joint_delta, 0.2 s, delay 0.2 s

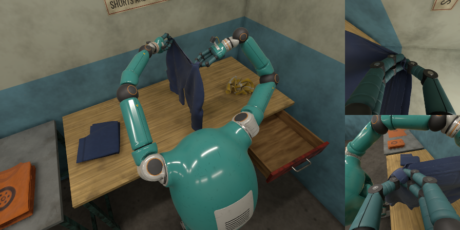R joints 81 84 -4 105 137 -80 75, 384 -175 1314, 17 87 -46, 98 -19 0, 0, tips 0 -2 143, 12 7 148, -12 -1 145. L joints 141 31 -111 50 10 20 -59, 699 -166 1316, 53 -83 -17, 5 -17 98, 0, tips 0 8 146, 12 -4 148, -12 -4 147. Torso joints 439. Base. Camera -338 269 1871, 63 -24 -73, -43 -90 -8

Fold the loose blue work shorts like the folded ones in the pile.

R384520576504522489451500t500518490i500479490m500485491 L480459495481547472463500t500474485i500522488m500518490 T501 B500500500
